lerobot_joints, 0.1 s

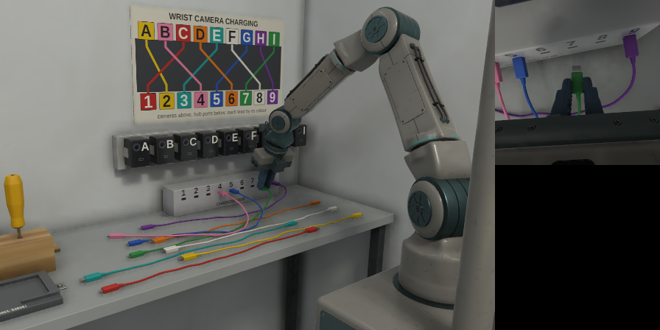R joints 22 29 24 106 -30 25 26, 641 -39 66, 42 -4 -91, -9 -100 0, 15. Torso joints 457. Camera -347 766 401, 78 -59 -21, -60 -80 2
{"j1.pos": 22.3, "j2.pos": 28.9, "j3.pos": 24.1, "j4.pos": 105.9, "j5.pos": -30.1, "j6.pos": 24.9, "j7.pos": 26.5, "grip.pos": 13, "t1.pos": 457.3}

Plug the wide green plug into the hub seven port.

{"j1.pos": 25.7, "j2.pos": 31.4, "j3.pos": 27.9, "j4.pos": 103.6, "j5.pos": -29.5, "j6.pos": 25.4, "j7.pos": 19.2, "grip.pos": 0, "t1.pos": 457.3}
